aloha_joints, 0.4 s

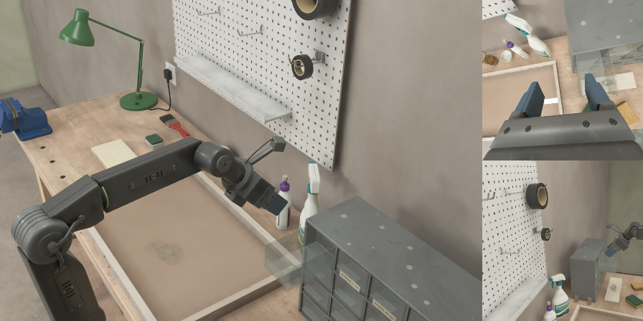R joints -17 -13 104 -7 47 11, 401 53 382, 67 10 -74, 15 -99 0, 70. Camera -19 -739 1046, 35 77 -54, 91 -42 0
[-0.292, -0.224, 1.811, -0.126, 0.824, 0.193, 0.75]

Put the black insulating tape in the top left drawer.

[-0.496, -0.124, 1.747, -0.524, 0.597, 0.632, 0.79]
